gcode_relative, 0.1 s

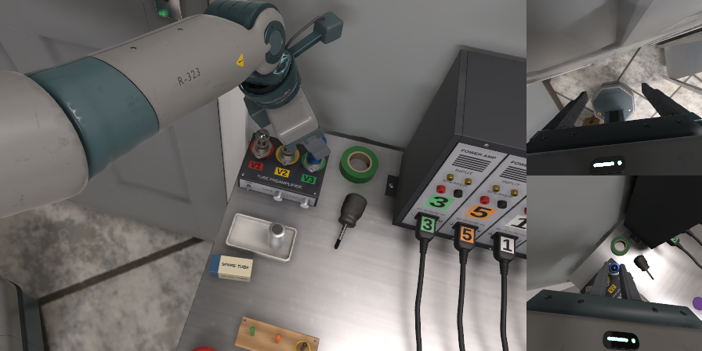R 609 -767 94, 29 -32 -90, -73 -68 0, 24. L 515 -90 304, 0 0 -100, 0 -100 0, 128. Camera 225 -840 652, 46 19 -87, 42 -91 3

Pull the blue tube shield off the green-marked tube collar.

T1 G91 G1 X0.1 Y0.9 Z0.6 A0.0 B-0.1 C-3.7 S0.0
